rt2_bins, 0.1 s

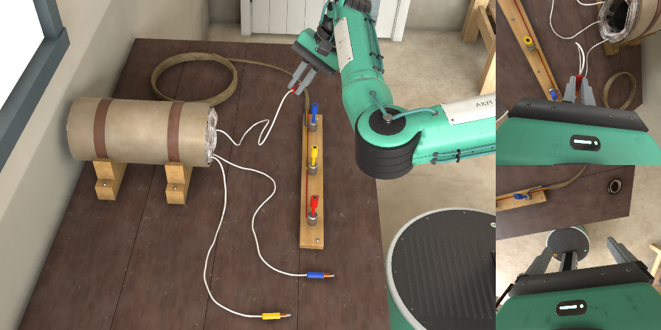R 438 -213 262, -1 0 -100, -1 -100 0, 110. L 607 0 180, 47 15 -87, 81 -46 36, 11. Base. Camera 627 1022 968, 6 -70 -72, -100 -8 -1

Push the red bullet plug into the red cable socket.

0 128 128 128 128 128 128 0 127 138 131 133 119 118 254 128 128 128
